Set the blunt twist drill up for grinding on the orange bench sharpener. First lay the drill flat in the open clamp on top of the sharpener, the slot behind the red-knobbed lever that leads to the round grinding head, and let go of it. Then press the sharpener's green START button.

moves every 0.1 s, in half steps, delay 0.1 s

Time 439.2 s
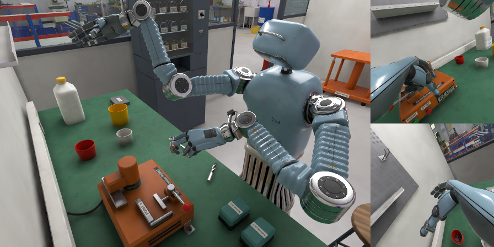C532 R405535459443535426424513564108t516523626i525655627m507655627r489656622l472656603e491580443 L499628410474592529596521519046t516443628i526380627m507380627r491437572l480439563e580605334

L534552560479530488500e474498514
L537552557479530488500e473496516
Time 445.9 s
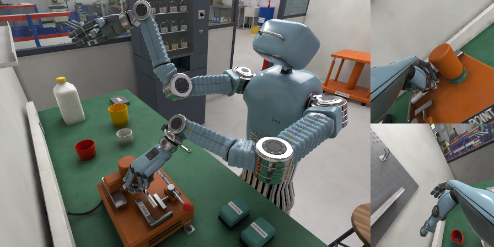C532 R405535459443535426424513564108t516523626i525655627m507655627r489656622l472656603e491580443 L460641378500600500582500557009t517424626i526398627m506399627r490436557l478438551e553594355

L504512502
L505524504
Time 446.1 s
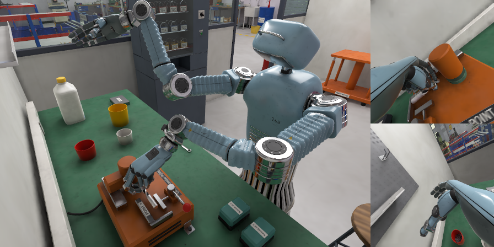C532 R405535459443535426424513564108t516523626i525655627m507655627r489656622l472656603e491580443 L460642378500600500582500557009t517424626i526398627m506399627r490436557l478438551e553594355

L503528503
L502522501
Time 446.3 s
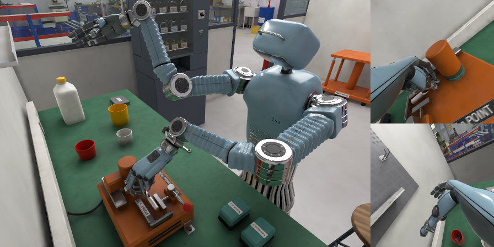C532 R405535459443535426424513564108t516523626i525655627m507655627r489656622l472656603e491580443 L460645379500600500582500557009t517424626i526398627m506399627r490436557l478438551e554595355

L502518501
L502512501t502487495i498508498m500508497
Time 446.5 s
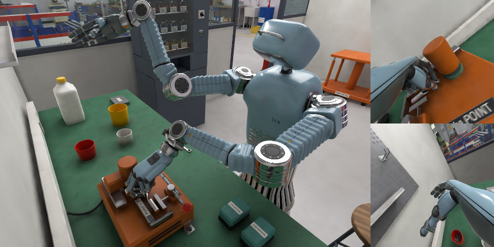C532 R405535459443535426424513564108t516523626i525655627m507655627r489656622l472656603e491580443 L460648378500600500582500557009t517424626i526398627m506399627r490436557l478438551e554597355

L502506501t501496498i499503499m500503499
L502502501t500501500i500499500m500499500l500500501
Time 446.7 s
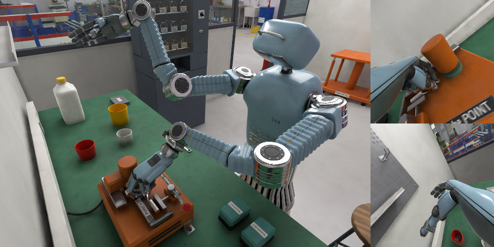C532 R405535459443535426424513564108t516523626i525655627m507655627r489656622l472656603e491580443 L460649378500600500582500557009t517424626i525398627m506399627r490436557l478438551e554598355

Lt500504500i501497500m500497500l500500501
Lt500504502i500495500m500495500l501500500
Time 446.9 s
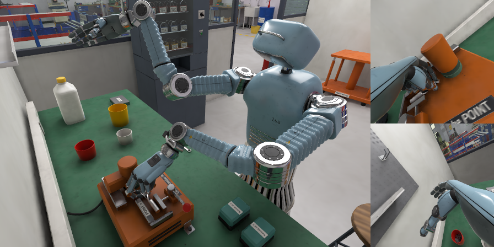C532 R405535459443535426424513564108t516523626i525655627m507655627r489656622l472656603e491580443 L460649379500600500582500557012t517426626i525397627m506398627r490436557l477438551e554598355

Lt499511500i500492500m500492500r500501506l502502504
Lt500505498r500501505l501501503
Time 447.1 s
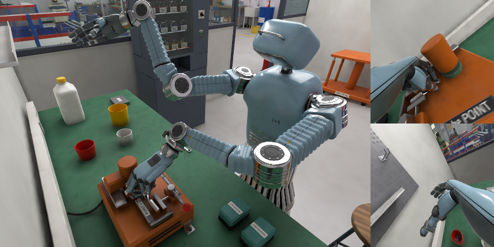C532 R405535459443535426424513564108t516523626i525655627m507655627r489656622l472656603e491580443 L460649379500600500582500557017t517428627i526394627m506395627r490436557l477438551e554598355

Lt501501497i500497500r501501509l502501507
Lm501499500r500500505l501500504
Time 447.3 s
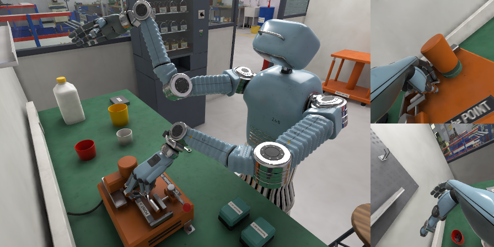C532 R405535459443535426424513564108t516523626i525655627m507655627r489656622l472656603e491580443 L460649379500600500582500557026t516432625i526389627m506390627r490437562l478439555e554598355

Lt500500501r500500503
Lt499502502i500500501r500500503l501500502
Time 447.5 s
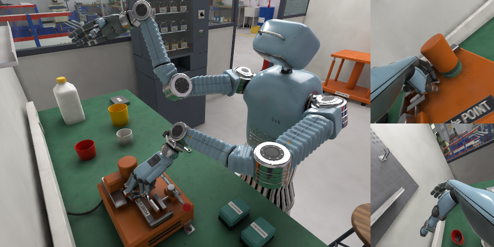C532 R405535459443535426424513564108t516523626i525655627m507655627r489656622l472656603e491580443 L460649379500600500582500557025t517431625i526389627m507389627r490437566l479439558e554598355

Lt499501500l501500502
Lt500499497r500500503l501500502
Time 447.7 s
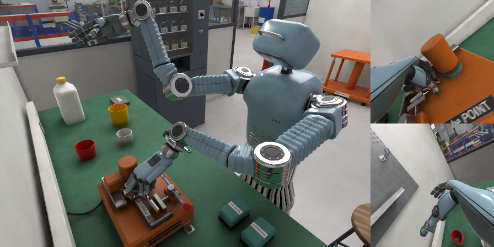C532 R405535459443535426424513564108t516523626i525655627m507655627r489656622l472656603e491580443 L460649379500600500582500557027t516433627i525390627m507389627r491437567l479439559e554598355

Lt500499499r500500503l501500502
Ll501500502
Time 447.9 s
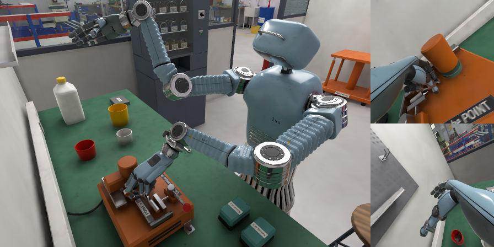C532 R405535459443535426424513564108t516523626i525655627m507655627r489656622l472656603e491580443 L460649379500600500582500557026t516432626i525390628m507389627r491437569l479439561e554598355

L500498500t500504501i500497500m500497501r500500502
L502480501i500496500
L502458501t500504501i500495500m500496501
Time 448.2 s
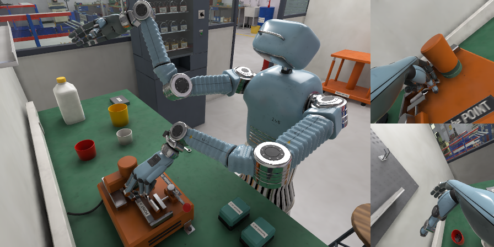C532 R405535459443535426424513564108t516523626i525655627m507655627r489656622l472656603e491580443 L460649379500600500582500557027t516432626i525389628m507389627r491437571l479440562e554598355

L506440501498504499500i500498500m500498500e502460490
L514436502496508498500
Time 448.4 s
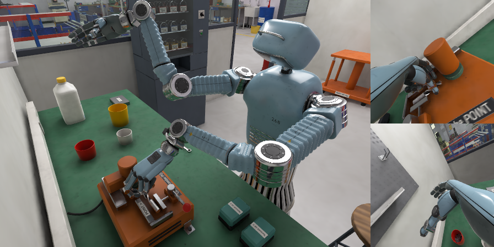C532 R405535459443535426424513564108t516523626i525655627m507655627r489656622l472656603e491580443 L461644379500600500582500557033t516435627i525386628m507386628r491437571l479440562e554596355

L525444503490518498500
L534458503484528497500
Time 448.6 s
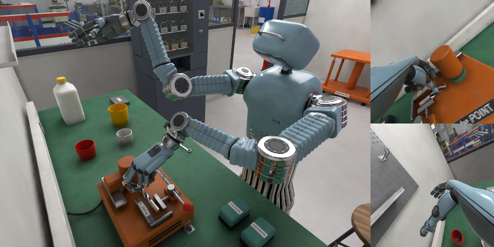C532 R405535459443535426424513564108t516523626i525655627m507655627r489656622l472656603e491580443 L462638379500600499584501555034t516436627i525385628m507385628r491437571l479440562e554591353

L543474502482530496500
L550486501484530497500
